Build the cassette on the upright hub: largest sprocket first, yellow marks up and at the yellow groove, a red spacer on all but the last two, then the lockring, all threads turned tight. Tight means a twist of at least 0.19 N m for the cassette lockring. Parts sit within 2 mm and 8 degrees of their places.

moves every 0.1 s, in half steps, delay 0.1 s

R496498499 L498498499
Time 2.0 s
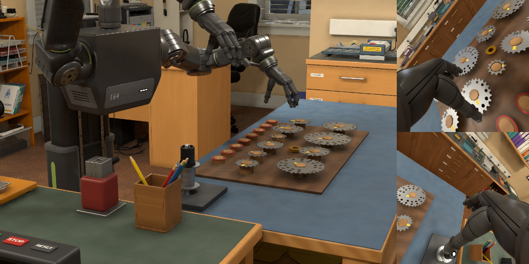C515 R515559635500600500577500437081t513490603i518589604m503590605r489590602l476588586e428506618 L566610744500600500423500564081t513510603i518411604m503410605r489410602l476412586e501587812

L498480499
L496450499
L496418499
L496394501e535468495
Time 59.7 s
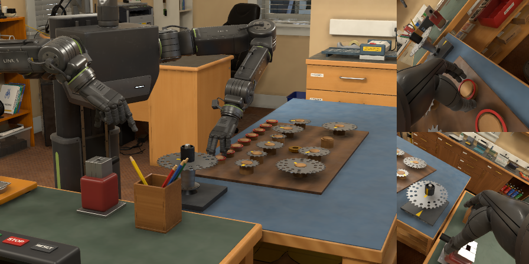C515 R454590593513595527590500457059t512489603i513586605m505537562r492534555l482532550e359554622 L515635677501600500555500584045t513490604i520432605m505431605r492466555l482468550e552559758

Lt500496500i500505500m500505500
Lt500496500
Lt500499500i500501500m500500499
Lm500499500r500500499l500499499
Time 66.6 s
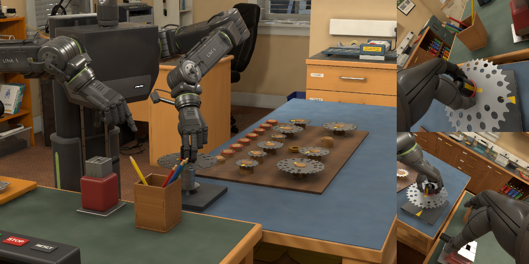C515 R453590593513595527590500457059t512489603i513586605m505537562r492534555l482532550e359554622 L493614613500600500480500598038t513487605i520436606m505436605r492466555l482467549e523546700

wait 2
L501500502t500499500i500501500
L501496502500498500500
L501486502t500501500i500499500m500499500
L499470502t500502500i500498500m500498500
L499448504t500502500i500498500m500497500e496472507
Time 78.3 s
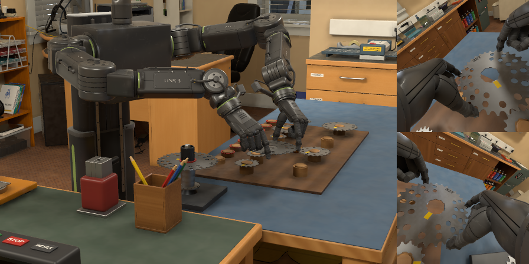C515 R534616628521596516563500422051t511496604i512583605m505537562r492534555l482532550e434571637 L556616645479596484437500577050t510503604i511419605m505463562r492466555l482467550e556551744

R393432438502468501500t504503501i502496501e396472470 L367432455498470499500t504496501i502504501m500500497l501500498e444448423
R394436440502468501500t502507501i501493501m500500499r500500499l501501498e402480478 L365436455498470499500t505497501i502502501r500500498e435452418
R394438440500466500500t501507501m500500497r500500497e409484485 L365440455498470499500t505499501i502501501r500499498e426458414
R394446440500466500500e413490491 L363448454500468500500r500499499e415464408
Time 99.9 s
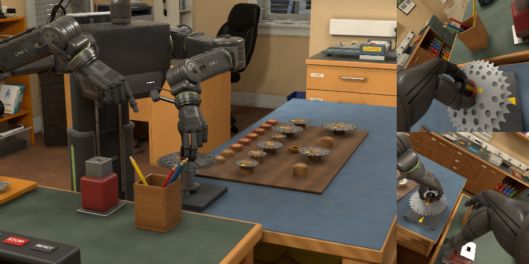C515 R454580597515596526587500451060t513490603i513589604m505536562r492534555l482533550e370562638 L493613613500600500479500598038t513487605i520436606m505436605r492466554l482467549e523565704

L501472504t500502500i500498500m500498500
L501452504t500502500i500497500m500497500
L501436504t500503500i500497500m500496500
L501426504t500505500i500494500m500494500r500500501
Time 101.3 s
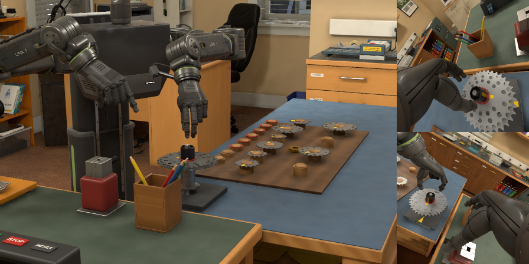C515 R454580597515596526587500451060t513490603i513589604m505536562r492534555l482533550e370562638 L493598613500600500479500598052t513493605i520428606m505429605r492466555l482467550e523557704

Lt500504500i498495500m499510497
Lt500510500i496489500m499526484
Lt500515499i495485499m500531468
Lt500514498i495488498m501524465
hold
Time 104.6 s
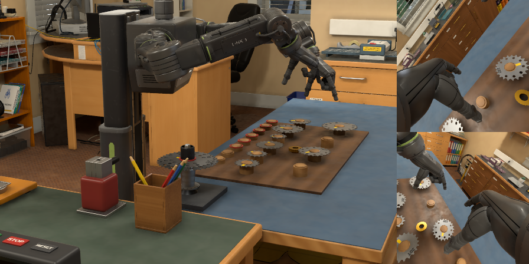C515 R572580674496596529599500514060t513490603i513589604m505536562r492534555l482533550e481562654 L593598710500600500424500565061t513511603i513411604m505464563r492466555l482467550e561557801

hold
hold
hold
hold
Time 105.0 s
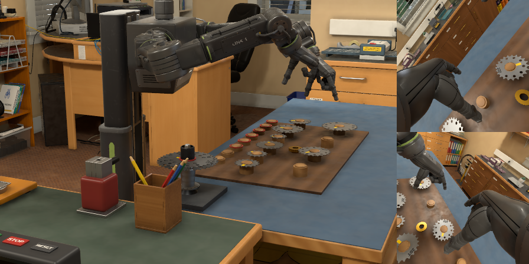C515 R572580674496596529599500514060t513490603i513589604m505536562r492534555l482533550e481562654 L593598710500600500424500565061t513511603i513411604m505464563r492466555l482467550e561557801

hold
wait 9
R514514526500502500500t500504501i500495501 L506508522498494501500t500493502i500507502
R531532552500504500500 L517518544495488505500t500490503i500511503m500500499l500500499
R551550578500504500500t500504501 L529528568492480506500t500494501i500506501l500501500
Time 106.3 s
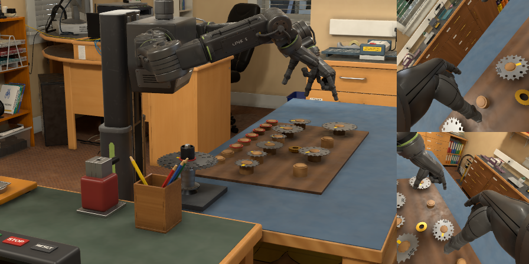C515 R573581675496596529599500514057t513492604i513586605m505536562r492534555l482533550e482563654 L594599711499600500423500564056t513508604i513414605m505464563r492466555l482467550e562558803

R565562596500506500500t500504501i500497501 L538536583490476508500t500496501i500504501
R571568606500506500500t500508502i500492502m500500499r500500499 L541540592488472507500t500493501i500507501m500500498r500500498l500500499
R571570611501508498500t500502500i500498500m499500500r499500500 L542542596488470507500t500501500i500499500m500500501r500500501l501500500e520528586
R571570611501508498500t500505501i500494501m500500499 L543542599488470507500t500497500i500504500m500499500r500500499e516526585
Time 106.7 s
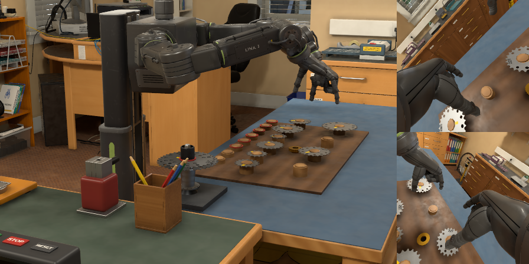C515 R582589687496596529599501511050t513496605i513581606m505536562r492534555l482533550e489565657 L599604722496600494416500555047t513502606i513421606m505464562r492466555l482468550e565561812

R571572611501508498500t500509501i500491501m500500497r500500498l501500498 L543544599488470507500t500492500i500508500m500500498r500500498l500499498
R571572611t500514501i500486501e586522548 L543546601486470506500t500487501i500514501l501500498
R573572611501506498500m500500497 L543546601486470506500t500505499i500495499m500500501r500500501l500500501
R573572613499508498500m500500497r500500498l501500498 L543544601486470506500i500489498r500500502l500500502
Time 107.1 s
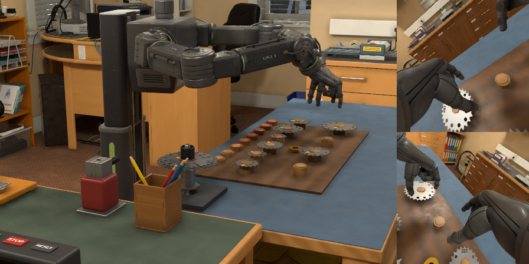C515 R594600704497595530600501508035t513506606i513571607m505537560r492534554l482533548e502568662 L606611737495599486408500540034t513494606i513430607m505463560r492466553l482467548e567566826

R573572613499508498500t500487498i500515498m500500503r500500502l500500502 L543544599486470505500t500510498i500488498e494530577
R571572611499508498500r500500502l500500501 L541542594486472505500r500500501e491526572
R570572608501508498500 L538542589487474503500e491522562
R564568598501508498500r500500501l500500501 L533540577489476501500
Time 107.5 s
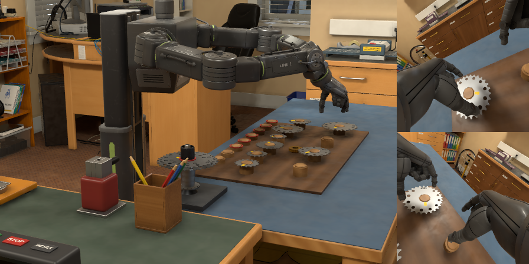C515 R606612721498596529600500504042t513502605i513577606m505536561r492533554l482533549e516572673 L613618752494597477403500524048t513502605i513419605m505463562r492466555l482467550e567571840

R557564586 L528538566491480502500
R542556565499506498500 L520536549494484500500
R527552545 L510534532496490501500
R514534525 L504524518
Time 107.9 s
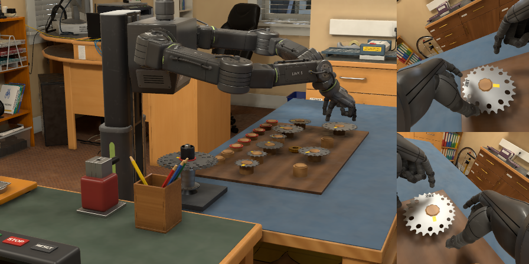C515 R617624736499596530600500501049t513497604i513581605m505537562r492533555l482533550e527578687 L619625763497596471401500512049t513502604i513419605m505463562r492466555l482467550e565575848

R505520512
hold
R500502500500500500500
R498498499
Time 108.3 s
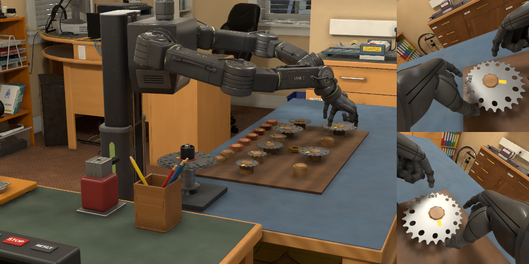C515 R618627739500596529600500500050t513497604i513581605m505537562r492533555l482533550e528580689 L619627765497595470401500511049t513502604i513419605m505463562r492466555l482467550e565576849

hold
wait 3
L499498498
R497498497 L497498497
hold
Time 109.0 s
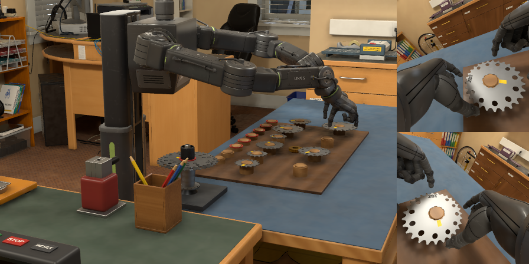C515 R618627739500596529600500500050t513497604i513581605m505537562r492533555l482533550e528580689 L619627765497595470401500511049t513502604i513419605m505463562r492466555l482467550e565576849

hold
hold
hold
R498512501e502502507 L498512499
R498526501e502508509 L498524499
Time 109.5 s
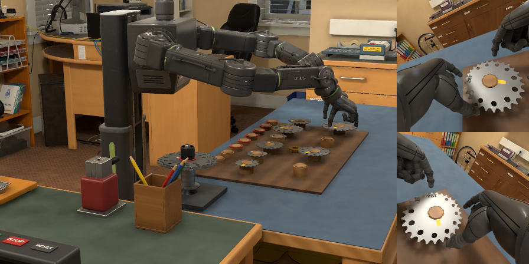C515 R618627738500596529600500500050t513497604i513581605m505537562r492533555l482533550e528580689 L619627764497595470401500511049t513502604i513419605m505463562r492466555l482467550e565576849

R498532501e500510508 L498532499
R498532501 L500530500
L498522499
hold
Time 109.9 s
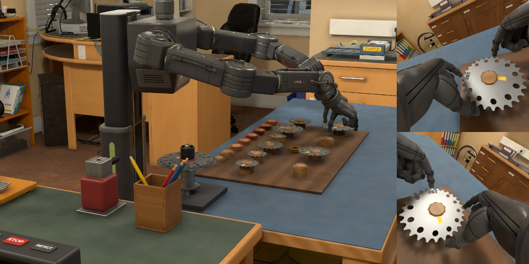C515 R618632738500596529600500500050t513497604i513581605m505537562r492533555l482533550e528581690 L620632764497596471401500510049t513502604i513419605m505463562r492466555l482467550e565578848

R496502501
hold
hold
hold
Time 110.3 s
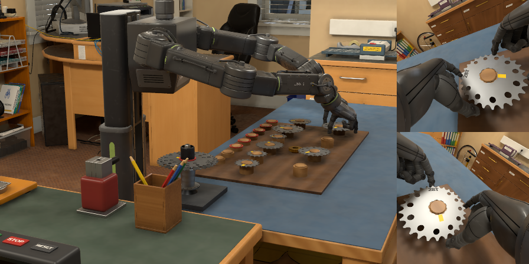C515 R618633738500596529600500500050t513497604i513581605m505537562r492533555l482533550e528582690 L619633764497595470401500511049t513502604i513419605m505463562r492466555l482467550e565579848

R499498504 L499498498
R498498508 L498498493
R499498512 L497498489
R499496512 L497496489
R498486508 L498484491
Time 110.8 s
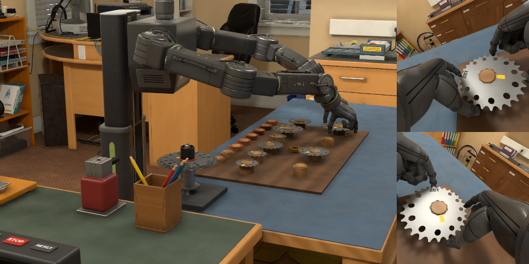C515 R618633740500596529600500500050t513497604i513582605m505537562r492533555l482533550e529582691 L619633763497595471401500511049t512503604i513419605m505463562r492466555l482467550e565579847

R495472503501502498500 L496470493
R487456488501508498500t501501500 L493454481500506500500
R475444470502516499500i500498500 L489442466500514500500
R462434448502524501500i500498501 L483434441500526500500t503498501i500501501
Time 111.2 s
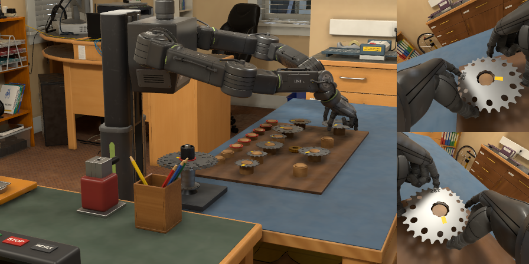C515 R618630740501596529600500498051t511496604i512582605m505537562r492533555l482533550e528580690 L619630762497596471401500511051t511504604i512418605m505463562r492466555l482467550e565577846

R452426431500532500500t503502501i501498501 L480426422500534500500
R443422420500538500500 L475422410500538500500t504498501i501501501e512460439
R440418415500542500500 L472418403500540500500t504497501
R438416415502542501500i502497501e447454438 L471416401500542500500
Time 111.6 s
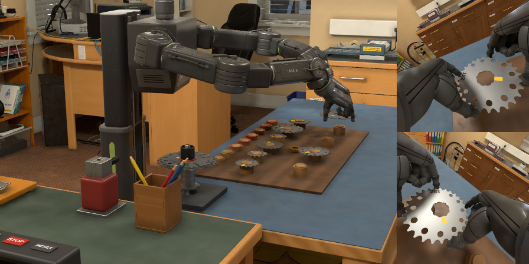C515 R612619730506596529599499483050t511497604i512582605m505537562r492533555l482533550e522575680 L617619752492596472404500527051t510504604i512418605m505463562r492466555l482467550e567573840

R438418415500542500500 L471418401498542499500t502493501i500506501m500500499r500500499l500500499
R442422422499540502500t502506501i501494501m500500499r500501499l500500499 L472422405498540499500m500500497r500500497l500500498
R447428429499536502500m500500497r500500498l500500498 L474428414498538499500
R456438442499530502500r500500497 L477438425498532499500i501504501m500500497l501500498
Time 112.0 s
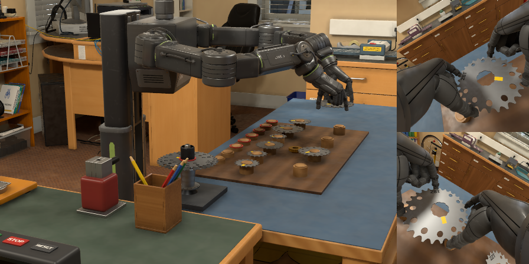C515 R603607716513595527592499461050t511497605i512582605m505537562r492534555l482533550e513569670 L613607736486596474412500548049t510503604i511419606m505463561r492466554l482467549e568567829

R463450453500526500500m500500497l501500498 L481450439500526500500t504495501m500500497r500500498l501500498
R475466470 L486466461
Rm500500498r500501498l500501498
L493492494498504499500
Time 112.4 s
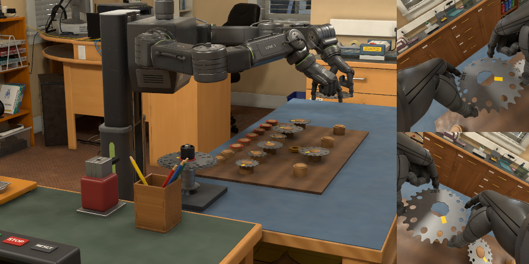C515 R597598707517595525585499447047t511499605i511581605m505537558r492533552l483533547e507565665 L610598725482596477421499561049t510503604i511419606m505463557r492466551l482467547e567564818

Lr500499499l500499499
R499496504 L498500501
hold
Rt502503501i501496501
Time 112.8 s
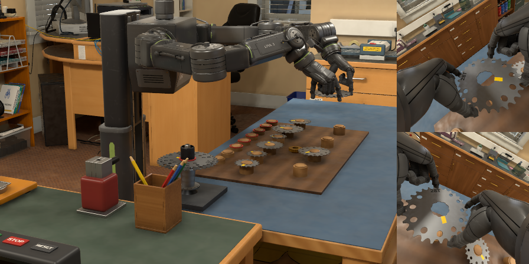C515 R596598707517595525584500446048t511498605i511581605m505537557r492534551l482534546e506565665 L609597725482596477422500562049t510503604i511419606m505463557r492465551l482466546e566564818

R499498504500500500500 B499497494
B497491482
Rt503504501 B495485469
B493479457
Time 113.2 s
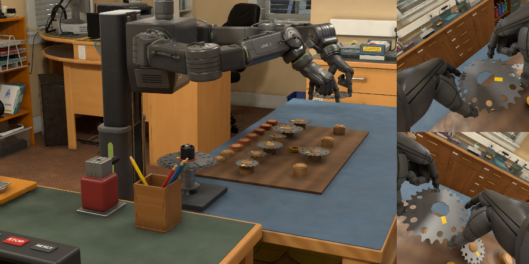C515 R591598698517596524581500442048t510498605i511581605m505537557r492534551l482534546e498565660 L605597715480595477425500566049t510503604i511419606m505463557r492465550l482466546e566564809

B490473447
B488469439
Rm500500499 B487467432
B487465427
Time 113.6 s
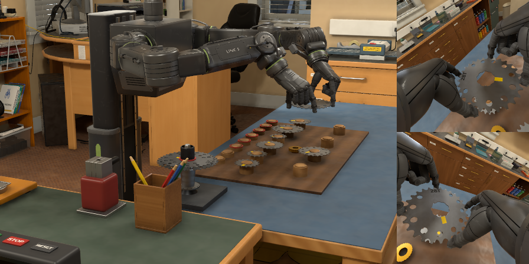C515 R564598664522595521569500428048t510498605i511581605m505537557r492534551l482534546e467565644 L581597678477595482438500579049t510503604i511419606m505463557r492465550l482466546e560564779

B486464425
B486463425
B486464427
B487467432
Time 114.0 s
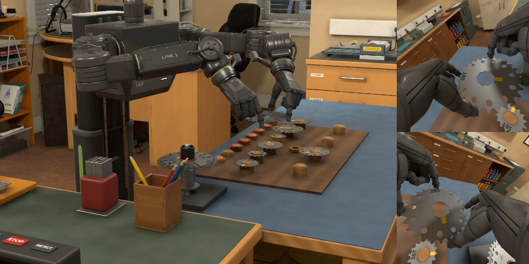C515 R529598633525595516554500416048t510498605i511581605m505537556r492534551l482534546e435565635 L548597644474596487455500589049t510503604i511419606m505463557r492465550l482466546e550564751

B489471439
B491475448
B493479459
B495485471
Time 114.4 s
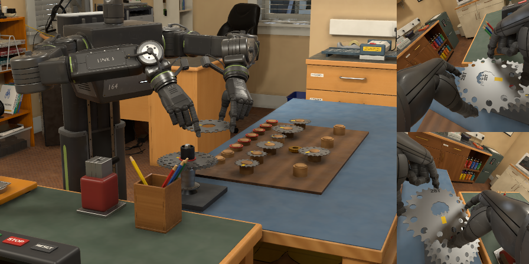C515 R490598612528595511537500407048t510498605i511581605m505537556r492534551l482534546e393565631 L511597619472596492473500596049t510503604i511419606m505463557r492465550l482466546e531564720

B497491483
hold
hold
hold
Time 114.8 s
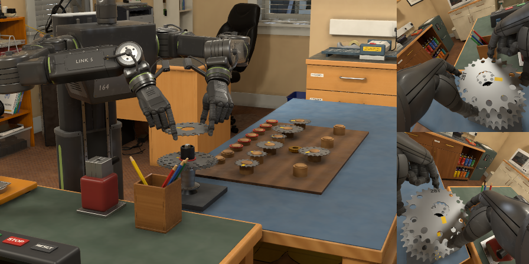C515 R483598609528595510534500406048t510498605i511581605m505537556r492534551l482534546e387565631 L505597616471596493476500597049t510503604i511419606m505463557r492465550l482466546e528564716

hold
hold
hold
hold
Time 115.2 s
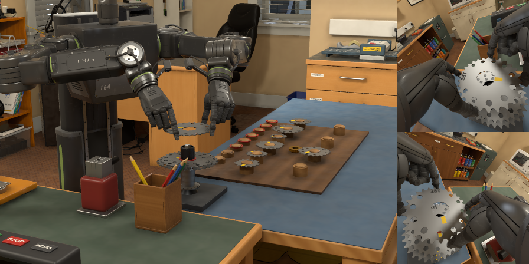C515 R484598609528595510534500406048t510498605i511581605m505537556r492534551l482534546e387565631 L505597616471596493476500597049t510503604i511419606m505463557r492465550l482466546e528564716

hold
R501508504499500502500 L499514504499500502500
R497518503497502503500 L495526503497500503500
R495530503496502505500 L493538502
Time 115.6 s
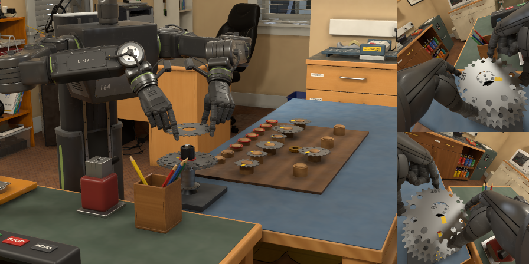C515 R484598610528596510534500406048t510498605i511581605m505537556r492534551l482534546e387565631 L505598616471595493476500597049t510503604i511419606m505463557r492465550l482466546e528564716

R497538503 L495544503497500503500
R498540506 L497544503
R500534506 L497538503
R501522504 L497524503
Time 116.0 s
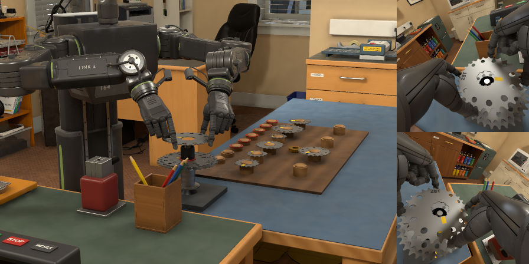C515 R483605609526596508533499406048t510498605i511581605m505537556r492534551l482534546e387568631 L505605616469595491476501597049t510503604i511419606m505463557r492465550l482466546e528569717

hold
hold
R501500504 L499502504
hold
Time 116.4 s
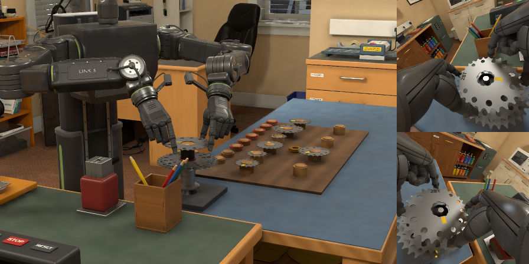C515 R483606609526596508533499406048t510498605i511581605m505537556r492534551l482534546e387568631 L504607616469595491476501597049t510503604i511419606m505463557r492465550l482466546e528570717

hold
R501500504 L497500503500500500500
R499500504 L498502501
R499504504 L498504501
R499506502 L497506503
R501508502 L497508503
R501510502 L499512504
